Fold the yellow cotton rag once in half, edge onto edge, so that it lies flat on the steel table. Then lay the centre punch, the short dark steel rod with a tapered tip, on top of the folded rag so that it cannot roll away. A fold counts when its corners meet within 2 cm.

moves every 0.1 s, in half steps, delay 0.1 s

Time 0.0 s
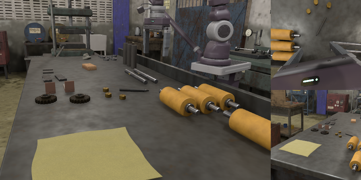C517 R524533496500600500437500578110e569424487

hold
R497500494500502500500
R495502484500506500496
R489506467500512500500
R481512447500520500495
R473516426500528500500
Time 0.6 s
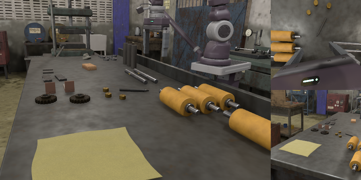C517 R522534492500600500441500581101e567425485

R470518410498534500495
R467520399498536500500
R464520395498538500496
R462522393498540500500
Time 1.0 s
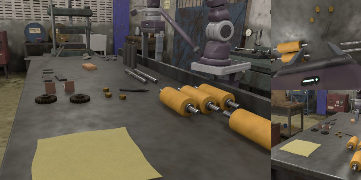C517 R517537476500600500460500591092e560427477

R462522395496540502495
R462522393496540502500
R462520395498540500495
R462520393498540500500
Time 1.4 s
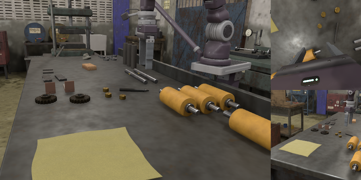C517 R510541456500600500484500599082e553433466

R462520393498540500496
R462522393496540502500
R462522393496540502496
R462526395496538502500
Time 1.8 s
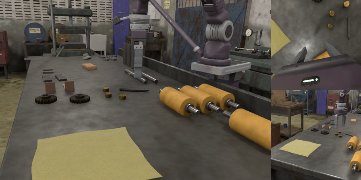C517 R503545436500600500510500599074e548441453

R462532395498534500500
R463542401498530500500
R465550407498526500496
R468556415498520502500
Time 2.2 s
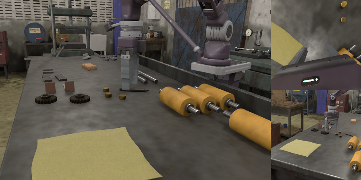C517 R496552417500600500531500595070e543454440

R471560424498514502500
R474562432498510502500
R477562442
R482552455
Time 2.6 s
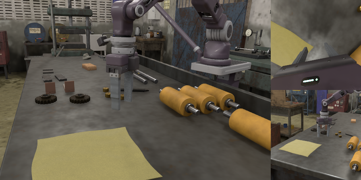C517 R492563403500600500540500592070e539469432

R487538471
R492522483
R497510492498500500500
hold
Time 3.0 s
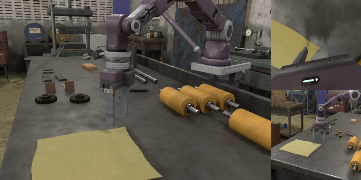C517 R490569398499600499541501591070e537476429

hold
hold
hold
R502502498
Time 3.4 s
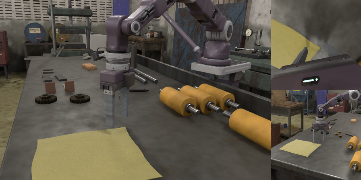C517 R490570398499600499541501591070e537476429

R505504493
R507506491
R507508489500502500500
R505508491
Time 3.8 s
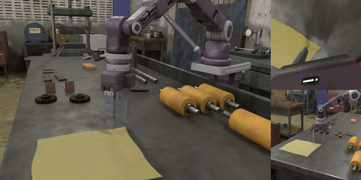C517 R491570397499600499541501591070e538476429

R505508491498502500500
R505508493
R506510495
R504510496500502500500
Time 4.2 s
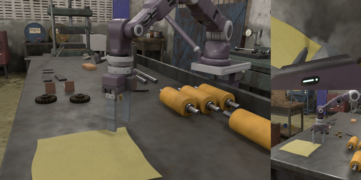C517 R492572395499600498542502591070e538477428

R502508498
R502508498
R502508498
R500508498
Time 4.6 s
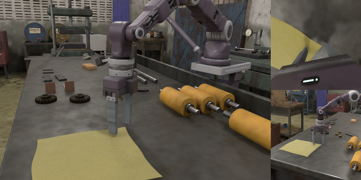C517 R492574395499600498543502590070e538478427

R500508498
R500508500
R500508500
R500508500
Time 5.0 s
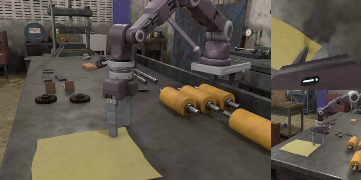C517 R492575394499600498543502590070e538479427

R500508500
R500508500
R500500500
hold
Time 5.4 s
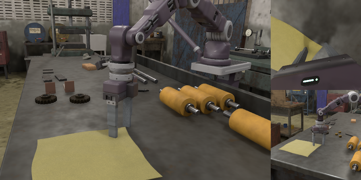C517 R492576394499600498543502590070e538480427

hold
hold
hold
hold
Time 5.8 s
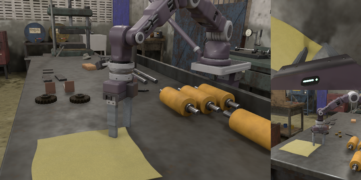C517 R492576394499600498543502590070e538479427

R500504500
R500506500500502500489
R498506496
R497506490500500500477
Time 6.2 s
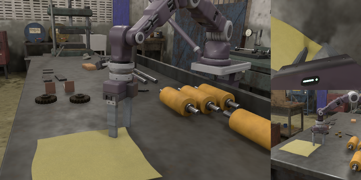C517 R492576394499600498543502590070e538480427

R495506486
R495506484500500500466
R493506485
R493504485500500500460
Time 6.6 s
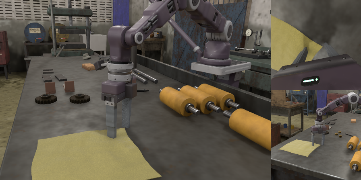C517 R491576392499600498543502590069e537483426

R493506487500500500465
R495506488500500500490
R495506488500500500490
R495506486500500500490
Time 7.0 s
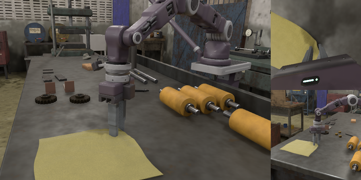C517 R490576390499600498543503590025e537486425

R493506485500500500490
R493506485500500500490
R495506488500500500490
R497506494502500500490
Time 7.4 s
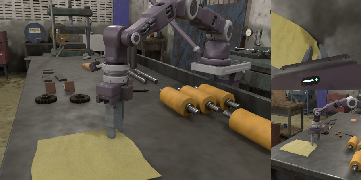C517 R488576387499600497543503590024e536490425

R500506500502500500492
R500506502500500500491
R500506502500500500491
R502506502500500498495
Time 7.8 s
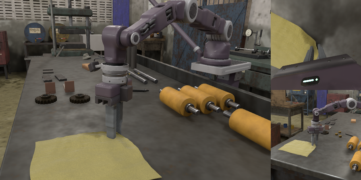C517 R488576386498600497543503590007e536490425

hold
hold
hold
hold
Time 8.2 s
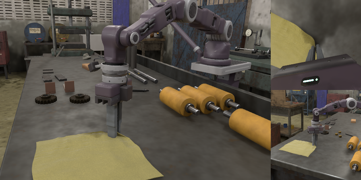C517 R488576386499600497543503590003e536490425

hold
hold
R503500508
R508492517
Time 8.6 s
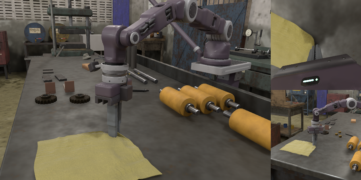C517 R488576387499600497543503590003e536490425

R515484537502500500500
R523476552
R528480568
R531486576502498500500
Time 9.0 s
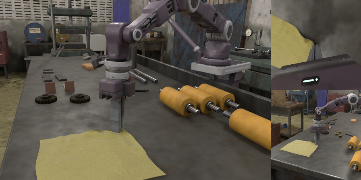C517 R491573394499600498543502590002e538476428

R533494577
R531496572504498498500
R525498556
R516498539
